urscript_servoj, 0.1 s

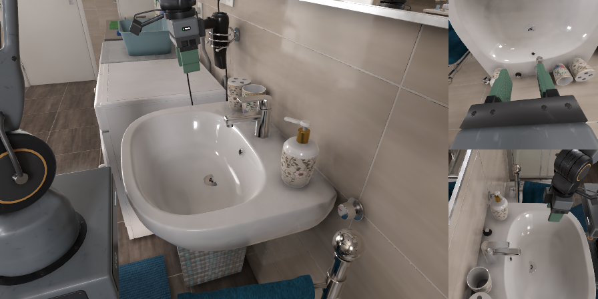R joints -41 9 101 -5 66 42, 395 268 1137, 12 0 -99, 0 100 0, 47. Torso joints 533. Camera 259 -405 1333, 27 79 -54, 95 -31 1
servoj([-0.7090, 0.1490, 1.7601, -0.0847, 1.1448, 0.7415])
rq_move(127)
set_torso([0.533])

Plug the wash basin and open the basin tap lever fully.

servoj([-0.6345, 0.2228, 1.7707, -0.1371, 0.9929, 0.7015])
rq_move(140)
